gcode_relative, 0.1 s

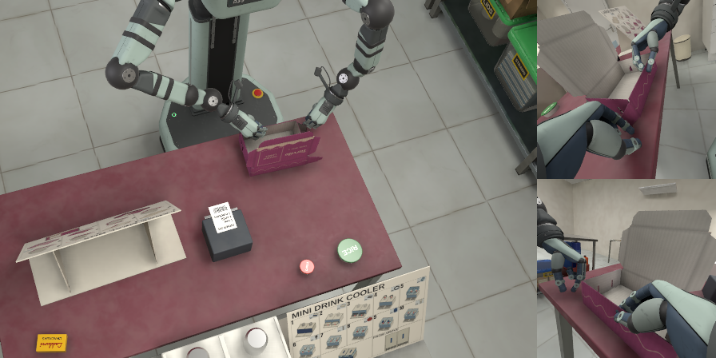R 401 -29 48, -2 68 -73, 97 20 16, 0, tips 13 36 104, 17 45 105, 5 42 105, -11 38 101. L 401 125 25, -24 -25 -94, -73 69 0, 3, tips 12 -28 105, 13 -50 106, 5 -37 62, -8 -34 55. Base. Camera 1336 -566 1876, -37 24 -90, 35 93 11

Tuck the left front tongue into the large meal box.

T1 G91 G1 X0.0 Y0.0 Z0.0 A0.0 B0.0 C0.0 S0.4
T2 G91 G1 X4.7 Y-3.8 Z-0.1 A-1.4 B1.2 C3.1 S1.9
